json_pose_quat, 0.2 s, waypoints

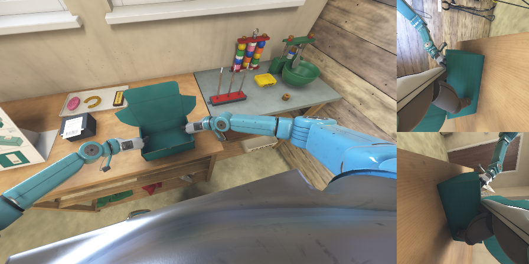R 502 -78 29, 64 15 -75, -7 99 14, 5, tips 16 41 122, 21 61 124, 4 61 125. L 485 157 35, 66 -19 -73, 17 98 -10, 3, tips 15 -38 123, 23 -57 125, 5 -56 125. Base. Head -15 57. Camera 101 -19 609, 52 -14 -84, -27 -96 0
{"right": {"position": [0.502, -0.078, 0.029], "rotation": [0.343, -0.009, 0.936, 0.079], "gripper": 0.005, "thumb": [0.016, 0.041, 0.122], "index": [0.021, 0.061, 0.124], "middle": [0.004, 0.061, 0.125]}, "left": {"position": [0.485, 0.157, 0.035], "rotation": [0.358, 0.063, 0.928, -0.076], "gripper": 0.003, "thumb": [0.015, -0.038, 0.123], "index": [0.023, -0.057, 0.125], "middle": [0.005, -0.056, 0.125]}, "base": [0.000, 0.000, 0.000], "head": [-0.270, 0.998]}

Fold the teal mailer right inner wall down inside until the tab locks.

{"right": {"position": [0.504, -0.078, 0.017], "rotation": [0.346, -0.015, 0.935, 0.076], "gripper": 0.000, "thumb": [0.017, 0.047, 0.120], "index": [0.020, 0.058, 0.123], "middle": [0.005, 0.058, 0.123]}, "left": {"position": [0.482, 0.158, 0.027], "rotation": [0.353, 0.068, 0.930, -0.075], "gripper": 0.000, "thumb": [0.018, -0.063, 0.111], "index": [0.020, -0.039, 0.117], "middle": [0.004, -0.047, 0.121]}}
